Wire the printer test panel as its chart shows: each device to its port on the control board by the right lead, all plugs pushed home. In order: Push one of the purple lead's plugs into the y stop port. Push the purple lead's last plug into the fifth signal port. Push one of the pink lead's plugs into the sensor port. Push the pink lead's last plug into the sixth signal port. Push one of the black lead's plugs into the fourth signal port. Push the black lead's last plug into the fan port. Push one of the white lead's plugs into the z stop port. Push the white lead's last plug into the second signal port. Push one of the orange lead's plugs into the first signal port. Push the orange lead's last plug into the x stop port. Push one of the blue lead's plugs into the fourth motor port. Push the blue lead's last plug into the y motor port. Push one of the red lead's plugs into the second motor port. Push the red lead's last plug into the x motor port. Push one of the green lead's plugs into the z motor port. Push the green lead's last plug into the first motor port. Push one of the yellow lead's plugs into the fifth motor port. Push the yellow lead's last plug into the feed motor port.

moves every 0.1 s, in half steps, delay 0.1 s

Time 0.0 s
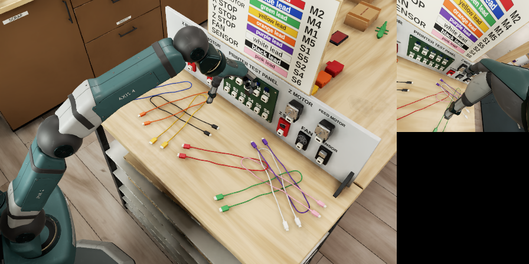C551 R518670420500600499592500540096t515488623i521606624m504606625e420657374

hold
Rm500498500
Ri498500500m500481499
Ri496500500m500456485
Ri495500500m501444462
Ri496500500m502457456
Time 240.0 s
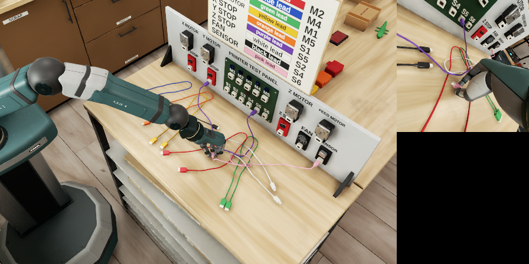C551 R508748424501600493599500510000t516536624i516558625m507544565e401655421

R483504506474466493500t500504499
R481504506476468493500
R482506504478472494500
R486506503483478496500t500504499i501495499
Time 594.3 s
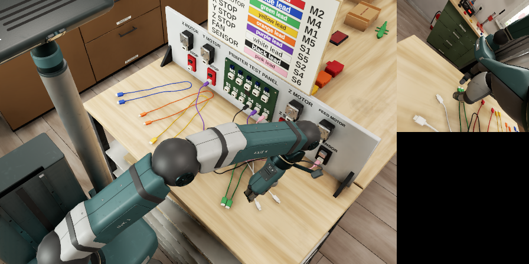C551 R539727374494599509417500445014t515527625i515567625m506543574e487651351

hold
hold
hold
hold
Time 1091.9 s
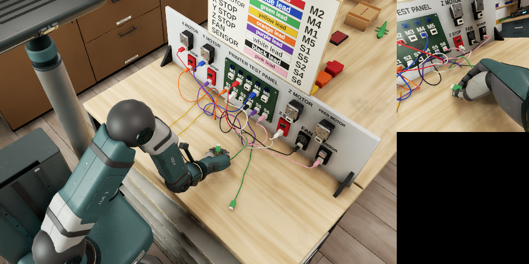C551 R514749428508554584600500491005t518530626i516557625m507544567e464639368

R507514496520506498500
hold
hold
hold
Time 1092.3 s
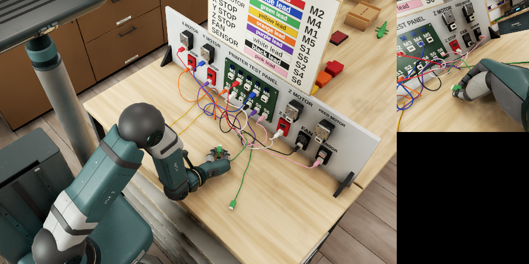C551 R515749428513539591599499486005t517530626i516556625m507543567e468645371

hold
R502510500t498511497i501495499m500500502
R502508500t499518494i502488496m500500501
R503494497500502502500t500526490i503481492m500501500
R507476492t500529489i504478490m500501498
R508456490500504502500
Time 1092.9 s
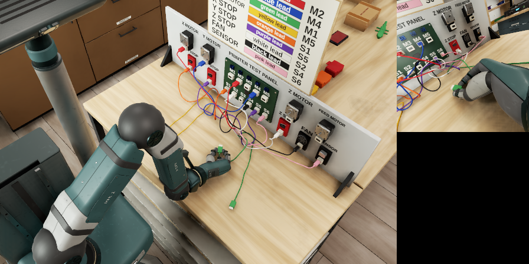C551 R516749427513540591599500486004t517532625i516557625m507543567e468645371

R509446486t500520493i503483493m500500497
R518442480500506500500t500514496i502489496
R529442471500508500500m500501498
R540442459500512500500m500501498
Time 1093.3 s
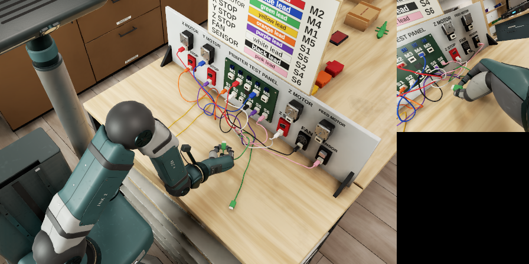C551 R519739424515540590599500483004t515532625i516558625m507544564e463636364

R551444450500514500500
R559452444500516500500
R565458441500518500500
R568468438500518500500
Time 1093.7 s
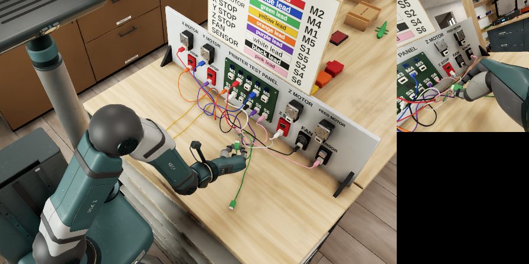C551 R529727415524540588596501473004t515533625i516558626m507545563e459629354

R570478438500518498500t501515496i502487496
R570488438500518498500
R567492440500516500500t501514496i502488496
R551496452500512500500i502486495
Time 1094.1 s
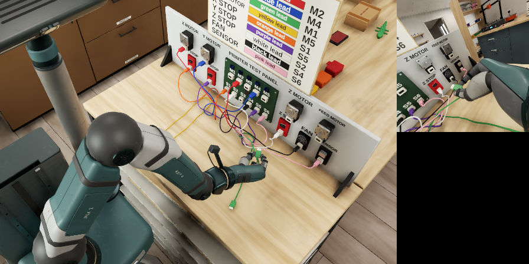C551 R544722403535540585592500462004t515533625i516559626m507545563e461627348

R536496466500508500500t501513496i502487495
R518498480500504500500
R508498490500502500500
R501500496
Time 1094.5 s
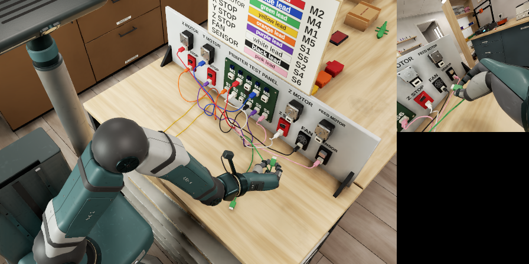C551 R552721396540540582590500456004t516533625i516558626m507545563e463628346

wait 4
R500500498
hold
hold
hold
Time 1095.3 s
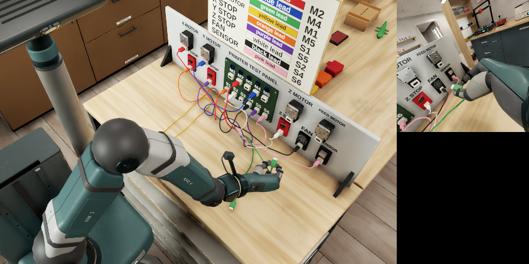C551 R552721395541540582589500455004t516533625i516558626m507545563e463628346

B497500500
B488500500
B474500500
B460500500
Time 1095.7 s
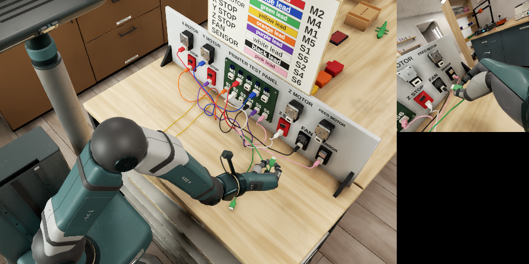C551 R551722396541540582589501455004t516533625i516559626m507545563e462628347

B449500499
B442500499
B437500499
B437500499
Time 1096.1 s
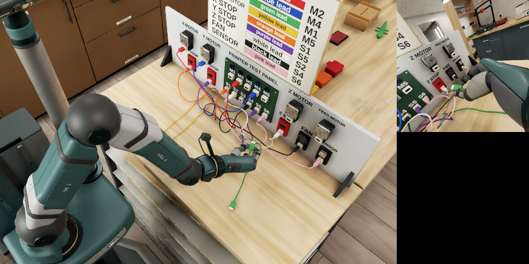C551 R537722411541540582589500455004t516533625i516559626m507545563e448628361

B439500499
B445500500
B454500500
B466500500
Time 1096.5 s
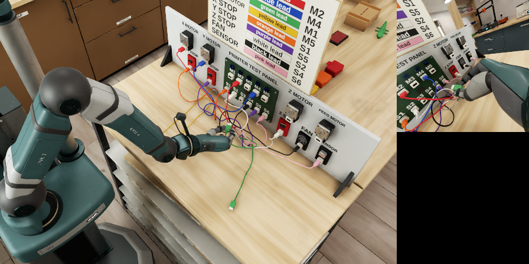C551 R518721431541540582589500455004t516533625i516559626m507545563e431628379

B480500500
hold
hold
hold
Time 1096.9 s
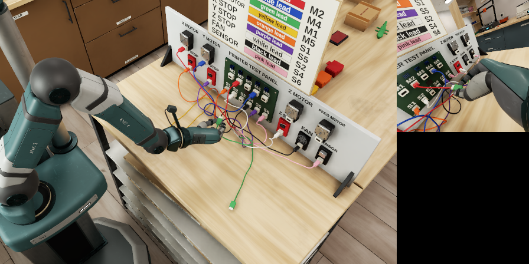C551 R513721436541540582589500455004t516533625i516559626m507545563e424628387

hold
hold
hold
R512500487500504500500
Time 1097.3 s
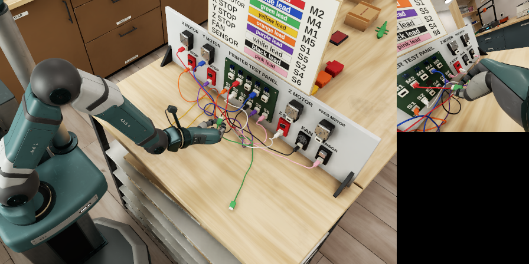C551 R513721436541540582589500455004t516533625i516559626m507545563e424628387

R525500474500506500500
R545500453500512500500
R562500435500516500500
R572500425500518500500
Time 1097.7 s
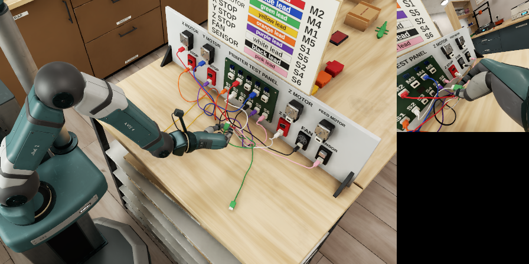C551 R520721429546540579586500450004t516533625i516559626m507545563e426629385

R576498418500518500500t501516495i503485495
R580498415500518498500t501518494i503483494
R579498413500518498500t501520493i503481493
R576500418500516500500t502522492i503478491
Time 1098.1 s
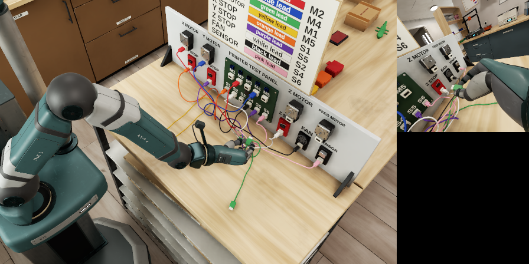C551 R537721413556539573579500439004t515533625i516559626m507545563e432632380

R568498426500514500500t502524491i504476490
R551500442500512500500t503525490i504475489
R534500458500508498500
R515500476t506522492i502478491
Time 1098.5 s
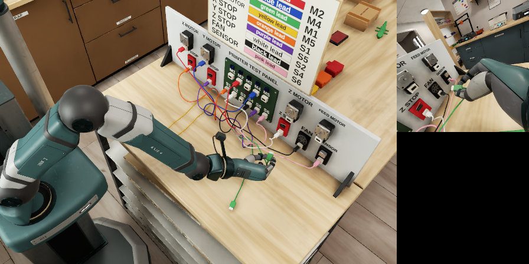C551 R550721401562539568574500432003t513534625i516558626m507545562e438637376

R506498489500502500500t505515495i503486495
Rt504513496i502488496
Rt502513496
Rt500513496
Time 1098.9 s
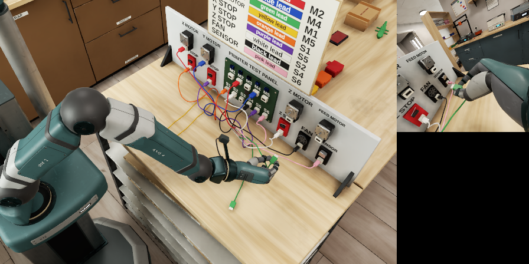C551 R552721399563539567573500431004t517533625i516559626m507545562e439637375

hold
R498500500
hold
hold
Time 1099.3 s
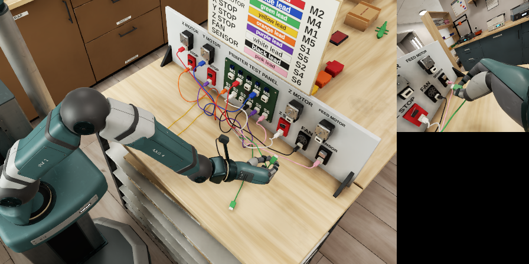C551 R551721398563539567573500431004t517533625i516559626m507545562e439637375

hold
B497500500
B487500500
B474500501
B460500501
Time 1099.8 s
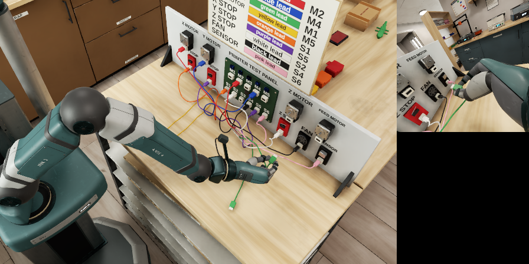C551 R550722400563539567573500432004t517533625i516559626m507545562e438637376

R497496503 B449500501
R498498500 B442500501
B438500502
B437500502
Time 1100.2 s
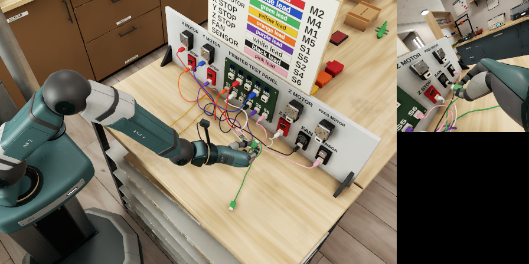C551 R536721415563539567573500432004t516533625i516559626m507545562e424637391

B439500502
B445500501
B454500501
B466500501
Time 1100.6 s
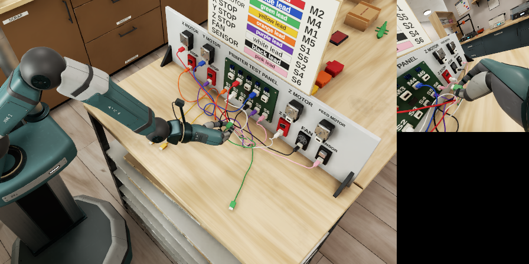C551 R518721434562539568573500432004t516533625i516559626m507545562e406637409

Rt499512496i502487495 B480500501
hold
hold
hold
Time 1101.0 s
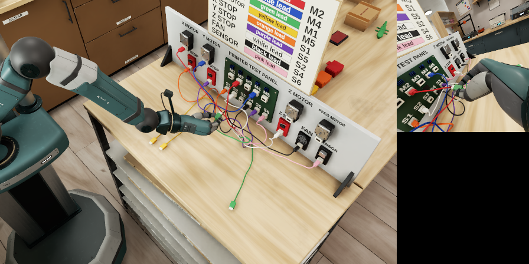C551 R512721442562539568574500432004t515532625i516558626m507545562e400637417

hold
Rt502514496i502488496
hold
hold
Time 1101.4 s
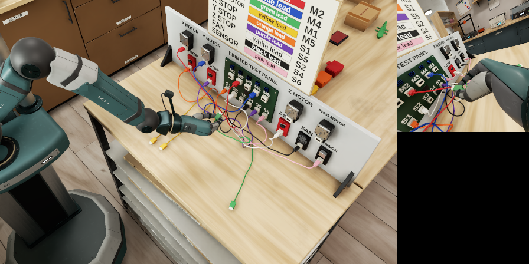C551 R512721442562539568574500432004t514532625i516558625m507545562e400637416

hold
R510496488500502500500
R525492472500504500500
R541488454500508500500
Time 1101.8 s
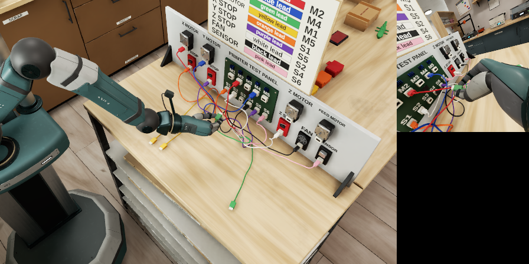C551 R513721441563539567573500432004t514532625i516558626m507545562e400637416

R556486439500510500500
R567482430500512500500
R573480429500512500500t503516496i503485495
R575480441500510498500t503518495i503483494
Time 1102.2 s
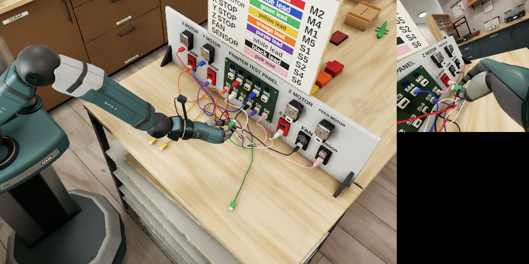C551 R524718430567539563568500427004t515532625i516558626m507545562e404641412

R577482450500508498500t503520493i503481492
R578482465t503522492i503478491
R576484471500504500500t503524491i504476490
R561486481t503525490i504475489
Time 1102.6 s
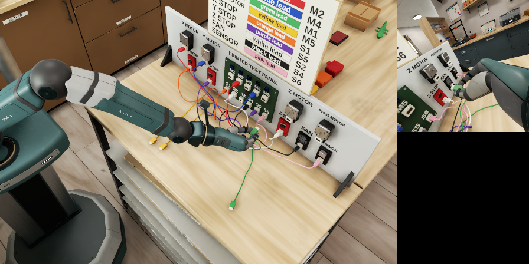C551 R539715421570539560565500424004t515533625i516558626m507545562e410649409

R542490485
R521494491t504525490
Rt504522492i502478490
Rt504515495i501485494
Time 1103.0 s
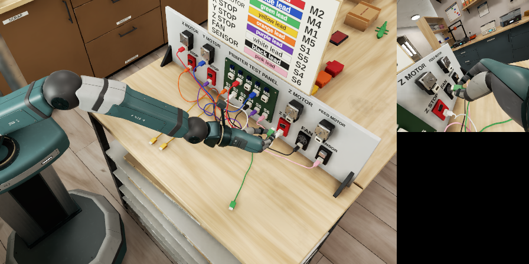C551 R550712418571539558564500423003t514534625i518558626m507545562e415656408

Rt504512496i500487495
hold
Ri501488495
Ri502488496
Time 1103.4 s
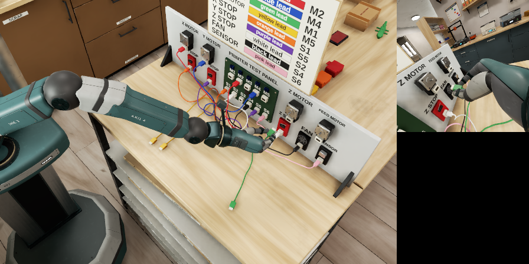C551 R550712417571539558564500423004t516532625i516558626m507545562e415656408

R500500498500500500500
R507500503502500502500
R517500511505500505500
R529502520506500509500
